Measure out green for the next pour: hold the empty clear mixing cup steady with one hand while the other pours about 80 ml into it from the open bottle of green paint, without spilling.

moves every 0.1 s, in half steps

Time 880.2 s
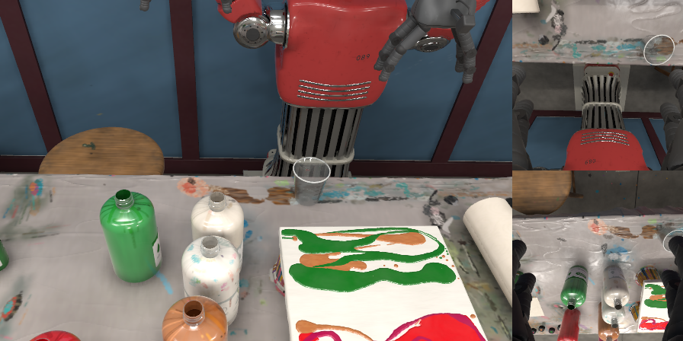C543 R474586452500600500600500504126t518426647i518574647m482574647r482426647e459561526 L580601427500600500400500495126t518574647i518426647m482426647r482574647e630568487

R499498502 L499496502
R496502499498500499500t500504500i500496500m500496500r500504500 L499502504497502501500t500496500i500504500m500504500r500496500
R492510493496498499500t500505500i500495500m500495500r500505500e482512498 L495512507495504502500t500493500i500507500m500507500r500492500
R484524484492496497500e462526493 L492526512490508505500t500490500i500510500m500510500r500490500
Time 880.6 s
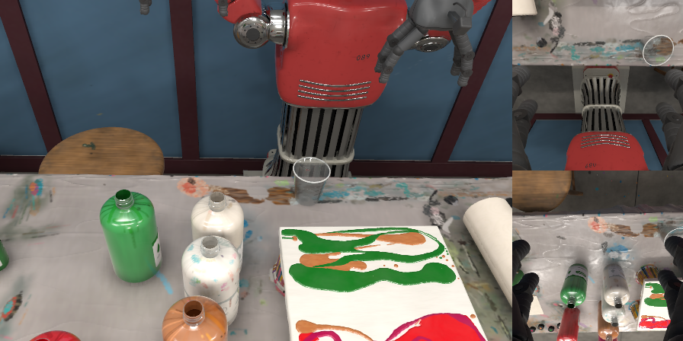C543 R473588451501600498600499505123t518430647i518569647m482569647r482431647e457562526 L580604427499600498400499498121t518569647i518432647m482432647r482568647e632568488

R472542471487496495500t500504500i500496500m500496500r500504500e451536495 L487544519487514508500t500490500i500510500m500510500r500490500e559502508
R463556461483494494500t500501500i500499500m500499500r500501500e446542502 L481558525481518510500t500491500i500511500m500511500r500490500e578518496
R460564456479492495500t500509502i500485503m500485503r500515503e443546505 L481566525476520513500t500493500i500504500m500504500r500496500e583532487
R458568451475492493500t500499500i500499500m500499500r500501500 L480568527476522515500t500495500i500504500m500504500r500496500e579540485
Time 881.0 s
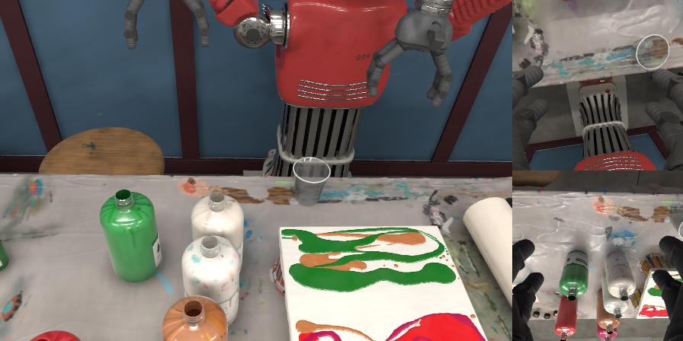C543 R465601441505599484599496511110t518436648i518562648m482562648r482438648e446570525 L576618432489598483401491512100t518557647i518442647m482442647r482558647e647571488

R454572450473492493500t500503501i500495501m500495501r500505501 L478568526476524515500t500501501i500505501m500505501r500495501e569536490
R456572451475490493500t500514501i500480501m500480501r500520501 L478564522476522515500t500491501i500524500m500524500r500476500
R458572451474490491500t500499499i500504498m500504498r500496498 L479562522476522515500t500502500i500501500m500501500r500499500
R458574451472490490500i500508498m500508498r500492498 L482560521476524513500t500499499i500497499m500497499r500503499
